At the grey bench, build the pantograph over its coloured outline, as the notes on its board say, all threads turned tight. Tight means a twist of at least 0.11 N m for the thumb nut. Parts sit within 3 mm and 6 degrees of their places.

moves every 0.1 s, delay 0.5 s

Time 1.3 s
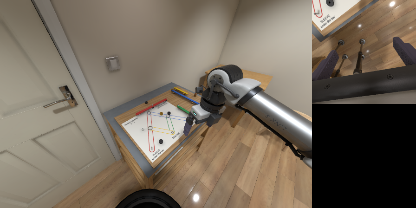C538 R544589320496600506592501539110e585556238

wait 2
B500497501
B500494503
B500491505
B500488507
B500485508
B500482509
B500479510
B499477512
B499475513
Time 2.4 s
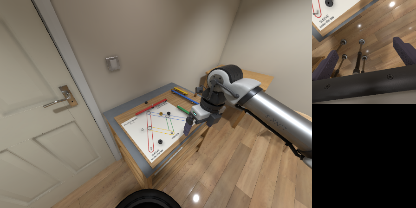C538 R544588320496600506592501539110e584556238

B500472515
B500469516
B500467517
B500465518
B500463519
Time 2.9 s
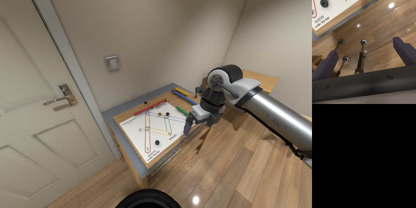C538 R544589320496600506592501539110e584556237

B500462520
B500460521
B500458522
B500457522
B500456522
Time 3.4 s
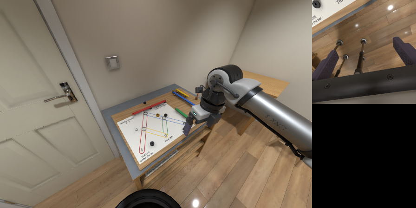C538 R544588320496600506592501539110e584556237

B500455523
B500454524
B500454524
B501453524
B501453524
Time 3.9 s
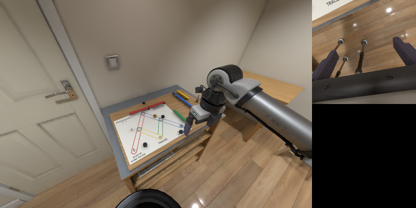C538 R544589320496600506592501539110e583556237

B500453525
B500454525
B500454524
B500454523
B500455523
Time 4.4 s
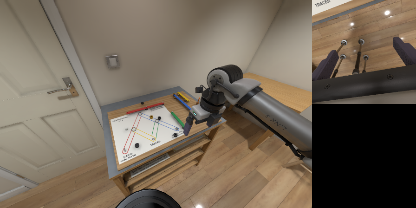C538 R544588320496600506592501539110e583556237

B500456523
B500457522
B500459521
B500460521
B500462520
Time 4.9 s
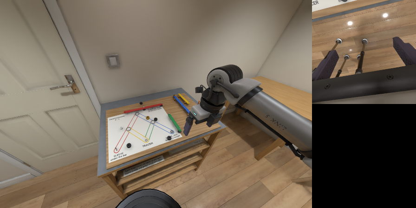C538 R544589320496600506592501539110e583556237

B500464519
B500466518
B500468517
B500470515
B500472514
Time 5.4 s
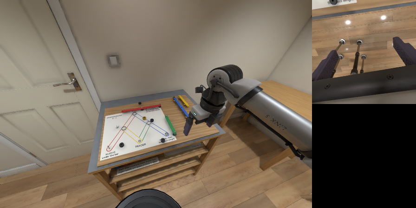C538 R544588320496600506592501539110e583556237

B500475513
B500478512
B500480510
B500483509
B500486507
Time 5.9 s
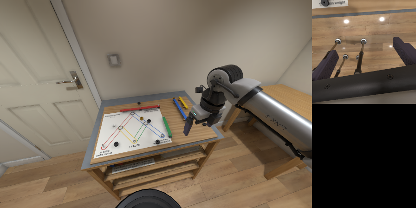C538 R544589320496600506592501539110e584556237

B500489506
B499492504
B499495503
hold
hold
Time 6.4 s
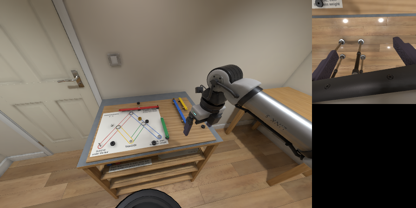C538 R543589320496600506592502539110e584556238

hold
R496497503501500500500
R490494506503501500500
R480488512505502501500
R472483517507503502500
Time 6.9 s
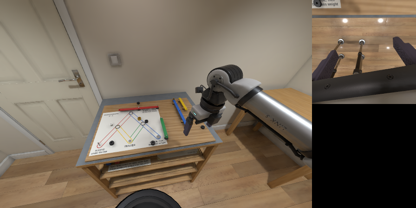C538 R544588320496600506592501539110e585556238

R465478522509503502500
R460475524510503502500
R457473526511504502500
R457474526511504503500e492486531
R458474526511504503500e493495539
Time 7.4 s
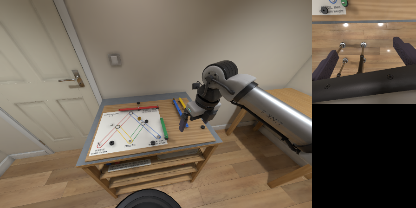C538 R538585323495599511593500537110e585554240

R458473527511503503500e493501546
R458473527511503503500e489496543
R457473526511503503500e485495543
R457473526512504503500e482497546
R458474526511504504500e480498545
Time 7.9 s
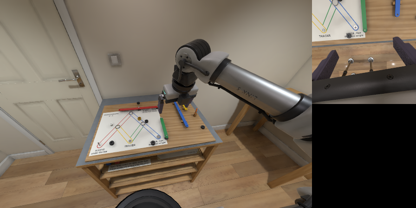C538 R516571336492595530595498531110e581545254

R462476524510503504500e479500542
R467479519509502503500e479498533
R477485513506501502500e485495519
R486491509504501501500e491494508
R494496504
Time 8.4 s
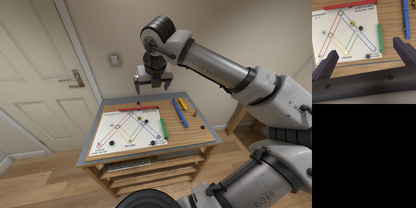C538 R493557349489587549597498524110e573543278

hold
R500500500
hold
R500501500500500500460
R497505501500499500460e499506506
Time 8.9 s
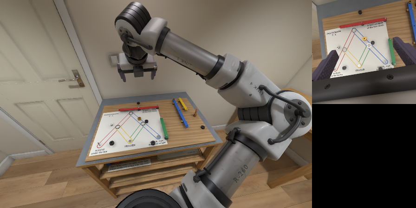C538 R480549357488580559598500521110e564541292

R492510502500498500460e497511513
R483521504499497500460e494517521
R475530505499496500460e491516523
R469538506499495500460e489514522
R466542506499494499468e487512521
R465544507499494499500e485513522
R464544507499494500500
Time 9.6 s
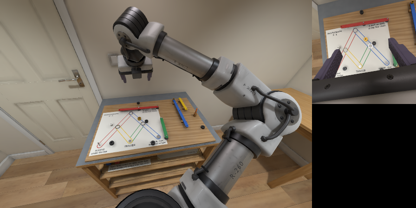C538 R477551357486580558597500523086e563543295

R464543507500494500500
R464543506500493500500
R465544506499493500500
R465544507499494500500
R465544507500494500500
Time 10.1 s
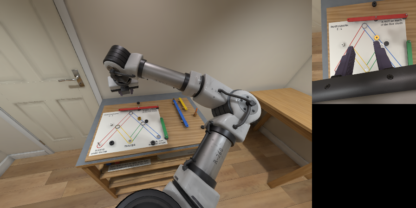C538 R460572361482581555595499532038e557550306

R464544506500494500500
R465544506500494501500
R467544507500494501500
R472541506500495500500
R477537504500496500500
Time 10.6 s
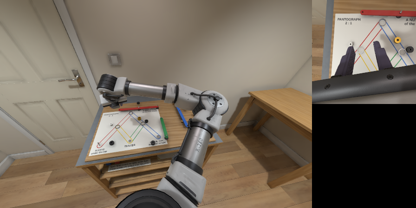C538 R441596364476582552591499542038e546558318

R485527502500497500500
R493518501
hold
R500502500
hold
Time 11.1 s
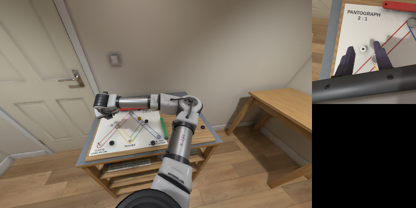C538 R424618367471582549586500551038e533569328

hold
R501504501500500500489
R501508501
R501515501
R501520501
R501522500
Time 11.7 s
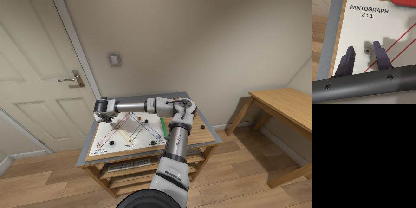C538 R421625368470582548585500553038e529574330

R500519500
R500513500
R500509500
hold
hold
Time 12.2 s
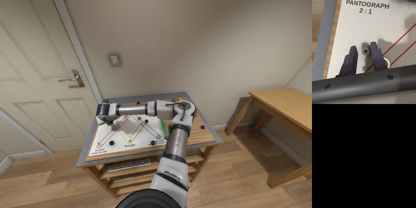C538 R422632368470582548585500553027e529577330

hold
R500500500500500500483
hold
hold
hold
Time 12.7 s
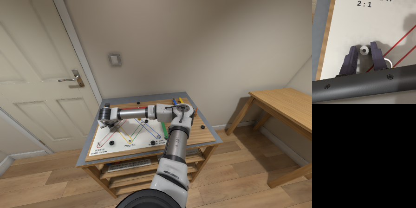C538 R422637368470582548585500553027e529581330

hold
hold
R500500500500500500493
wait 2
R500494499
R500488496
R498483484500497500500
R496481469500495500500
R494482455500493500500
R493485447499492500500
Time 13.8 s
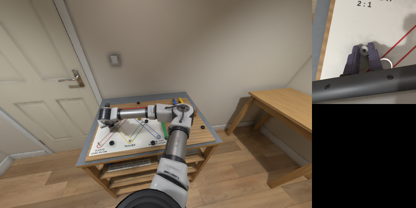C538 R422637368470582548585500553017e529581330

R493489446499492500500
R494492449500492500500
R494497458500493500500
R496502469500495500500
R497507483499497500500
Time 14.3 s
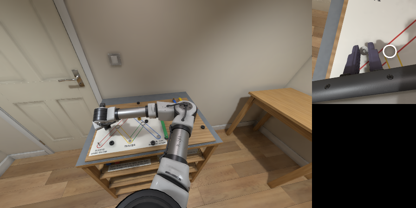C538 R420629356467582547581500558017e530576329

R499509493
R500506498
hold
hold
hold
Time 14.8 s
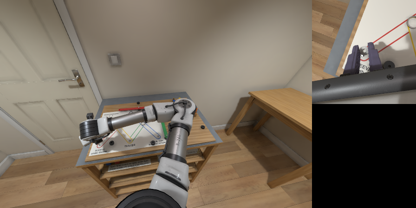C538 R418626332461582542573500568017e528574330

R499501500
R499503500501500500500
R499505500
R500507499
R500506500
R500504500
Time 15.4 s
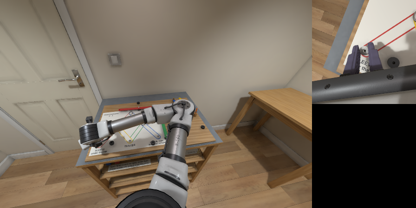C538 R418628331461582541573500569017e528575330

R500502500
hold
hold
hold
R500502500
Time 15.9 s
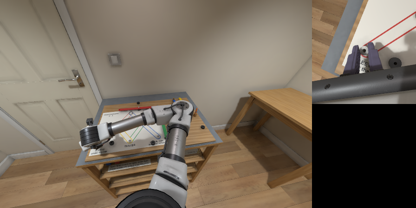C538 R417631330461582542573499569017e527577330

R500504500
R499507500e500501501
R500510500e498502500
R500511500
R500509500
R500505500
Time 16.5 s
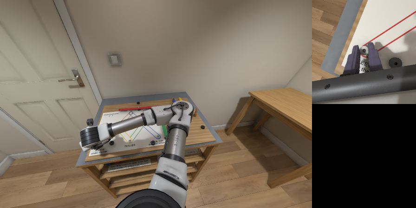C538 R417632330461582542573499569017e527577330

R500505500
hold
hold
hold
R500500500500500500511
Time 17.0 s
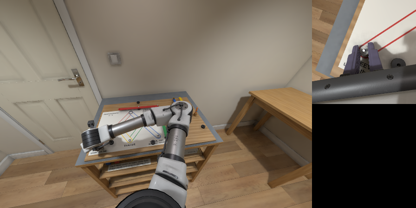C538 R417635330461582542573499569017e527578331

hold
hold
hold
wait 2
R500494500
R501487501499501500510
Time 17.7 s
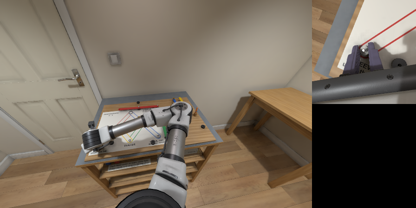C538 R417636331461582542573499569025e527579331

R505478508496506500500
R509473517493513500500
R515477529488522500500
R520485539485529500500
R522492543485533499500
R523495543487534498500
